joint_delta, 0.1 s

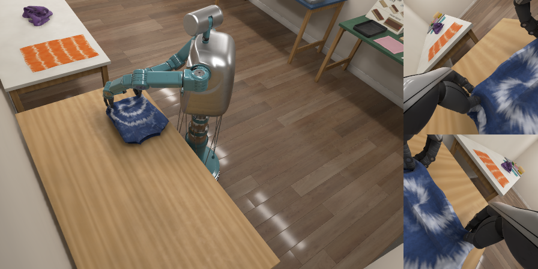R joints 35 5 -57 90 -1 -103 87, 436 -44 79, -12 8 -99, 81 -56 -14, 1, tips 14 41 123, 20 56 125, 3 57 125. L joints 90 5 -148 48 -19 23 137, 587 101 80, -9 11 -99, -66 74 14, 0, tips 22 -42 123, 23 -58 125, 3 -53 124. Torso joints 403. Base. Camera 35 1504 1504, -3 -67 -75, -99 -9 12

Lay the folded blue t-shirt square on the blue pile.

R502502514484515513493499t506531484i499478489m501489495 L472473499430493545510500t498472485i496523489m501507496 B500500500
